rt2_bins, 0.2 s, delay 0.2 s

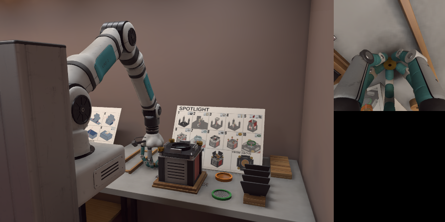R 647 33 817, 0 0 -100, 99 11 0, 23, tips 0 -19 147, 19 -6 147, 12 17 147, -11 16 147, -18 -5 147. Base. Camera -399 -443 1262, 92 36 -17, 36 -93 -1

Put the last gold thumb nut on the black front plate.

0 128 128 128 128 128 128 247 128 133 125 122 130 124 124 123 124 132 123 123 134 130 124 128 128 128
